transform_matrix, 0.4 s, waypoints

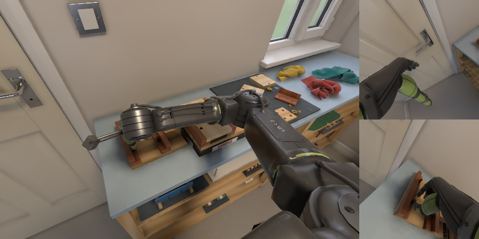R 478 -48 81, 8 0 -100, 100 4 8, 9, tips 15 30 124, 15 64 125, 6 44 74, -10 40 66, -21 39 59. L 479 331 317, 0 -1 -100, -100 0 0, 96, tips 15 12 123, 21 -106 124, 4 -106 125, -13 -107 122, -28 -104 102. Base. Camera 96 -36 516, 65 -33 -69, -45 -89 0
right matrix: -0.039 0.996 0.083 0.478 0.999 0.039 0.002 -0.048 -0.001 0.083 -0.997 0.081; gripper: 0.009; thumb: 0.015 0.030 0.124; index: 0.015 0.064 0.125; middle: 0.006 0.044 0.074; ring: -0.010 0.040 0.066; little: -0.021 0.039 0.059
left matrix: -0.003 -1.000 -0.004 0.479 -1.000 0.003 -0.005 0.331 0.005 0.004 -1.000 0.317; gripper: 0.096; thumb: 0.015 0.012 0.123; index: 0.021 -0.106 0.124; middle: 0.004 -0.106 0.125; ring: -0.013 -0.107 0.122; little: -0.028 -0.104 0.102
base: 0.000 0.000 0.000

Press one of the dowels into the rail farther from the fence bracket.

right matrix: -0.039 0.996 0.083 0.478 0.999 0.039 0.003 -0.048 0.000 0.083 -0.997 0.084; gripper: 0.011; thumb: 0.015 0.028 0.125; index: 0.015 0.066 0.126; middle: 0.006 0.043 0.075
left thumb: 0.015 0.011 0.123
